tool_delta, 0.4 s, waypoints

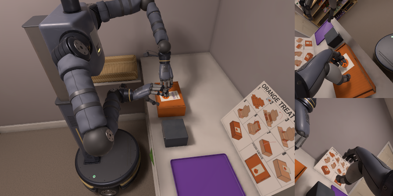R 49 584 648, 82 56 -10, 57 -81 14, 60, tips 15 9 124, 21 84 125, 4 84 125, -13 85 122, -27 87 109. L 67 672 856, 0 99 17, -5 -17 98, 40, tips 15 -19 124, 21 -74 125, 4 -74 126, -12 -75 122, -27 -77 109. Base. Camera 1602, -2 67 74, 100 3 0

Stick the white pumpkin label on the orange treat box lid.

R500500499500500500499t500500500i500501500m500500500r500500500l500499500 L492589467500501497499t500500500i500499500m500500499r500500500l500500500 B500500500
